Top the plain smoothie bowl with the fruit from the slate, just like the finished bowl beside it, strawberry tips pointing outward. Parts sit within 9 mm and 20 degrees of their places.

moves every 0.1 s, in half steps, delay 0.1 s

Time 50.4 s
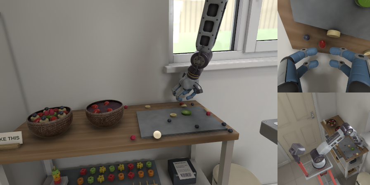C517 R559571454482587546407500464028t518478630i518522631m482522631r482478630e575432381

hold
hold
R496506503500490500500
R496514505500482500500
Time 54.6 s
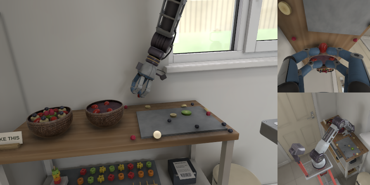C517 R491552416453587484532500405015t518483631i518514631m482511629r482489629e545428369

R402500483499466502500
R425502491499478502500
R448502498500488500500
R475500501500494500500
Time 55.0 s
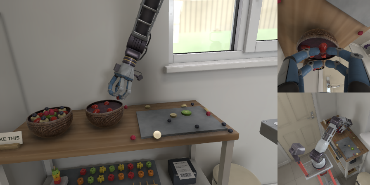C517 R472552413458587473553499415015t518483631i518514631m482511629r482489629e535435369

hold
hold
R500498500501502503500
R500500500
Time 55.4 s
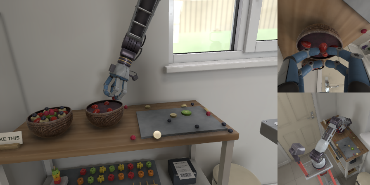C517 R470552413459587472555499416015t518483631i518514631m482511629r482489629e535436369

R500500500500500500500
hold
hold
R501514503500506500500t500503498i500497499
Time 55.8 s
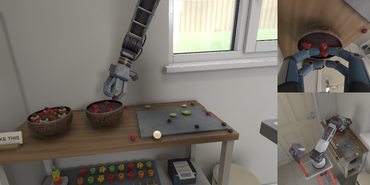C517 R470552413458587473554500416015t518483631i518514631m482511629r482489629e535436369

R500530504500514500500
R500534504500514500500
R499528502500510500500
R500520500
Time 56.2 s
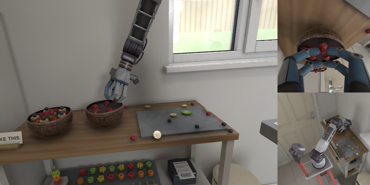C517 R470557413456587476548500413015t518484630i518515631m482511629r482489629e534438370

R500514500t500502499i500497499
Rt500501500i500499500
Rt500499500i500501500
Rm500501500r500499500
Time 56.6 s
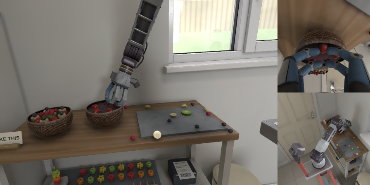C517 R470560414456587476547500412015t518484630i518515631m482511629r482489629e534440371

Rt500498500i500502500m500502500r500498500
Rt500497500i500503500m500505501r500495501
Rt500495500i500506499m500509501r500492501
Rt500497500r500492501
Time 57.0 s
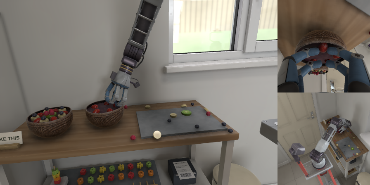C517 R470560414456587476547500412019t518481630i518517631m482514629r482486630e534440371

hold
hold
hold
hold
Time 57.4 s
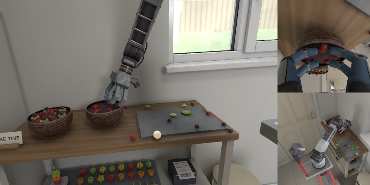C517 R470560414456587476547500412026t518479630i518521630m482520630r482479630e534440371

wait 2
R503484499
R510468498500498500500t500499500i500501500m500502500r500499500
R538462498501494498500t500495500i500504500m500505500r500495500
R568472497502486496500i500505500m500505500
R590486496504478495500i500504500
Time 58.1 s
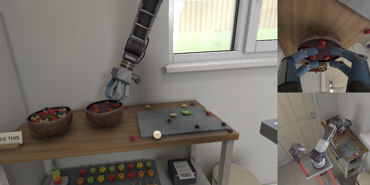C517 R475554413457587476549500413031t518476630i518523631m482523630r482477631e539433369

R598502493505474494500
R601514492503470493500
R601520492503466493500
R599526492506466492500
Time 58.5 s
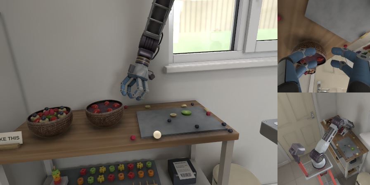C517 R496555412466590471566500425036t518474630i518526631m482525630r482474631e547430372

R598526493508466493500
R598530493508466493500
R596534494507468494500
R591534494504474495500
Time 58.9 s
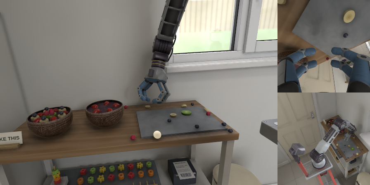C517 R518561410478593469583501444036t518474630i518526631m482526630r482474631e554429374

R584532495504480495500
R563526497504486497500
R543520498504492497500
R522510499
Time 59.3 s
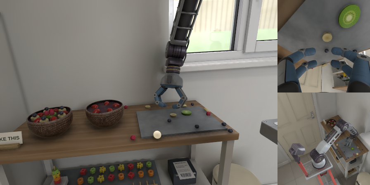C517 R534567409484594469589500455036t518474630i518526631m482526630r482474631e560431377

hold
hold
hold
R496518503
